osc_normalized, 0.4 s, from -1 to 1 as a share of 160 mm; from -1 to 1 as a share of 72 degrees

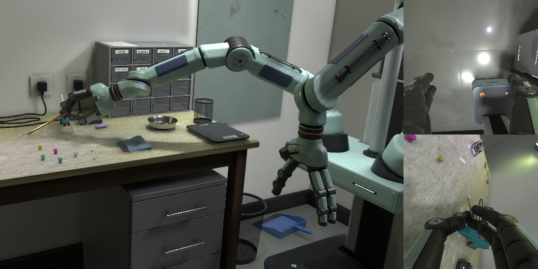R 925 -590 89, 75 -49 -45, 20 -48 86, 0, tips 0 -8 176, 15 10 177, -15 3 175. L 581 235 34, 0 0 -100, 0 -100 0, 152, tips 0 92 177, 15 -91 178, -15 -91 178. Camera 1405 999 532, -53 -80 -29, -84 54 6

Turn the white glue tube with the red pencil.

[0.137, -0.133, 0.035, 0.000, 0.000, 0.027, 1.00, 0.000, 0.000, 0.000, 0.000, 0.000, 0.000, 0.000, 0.000, 0.000, 0.000, 0.000, 0.000, 0.000, 0.000, 0.000, -1.00, 0.000, 0.000, 0.000, 0.000, 0.000, 0.000, 0.000, 0.000, 0.000]
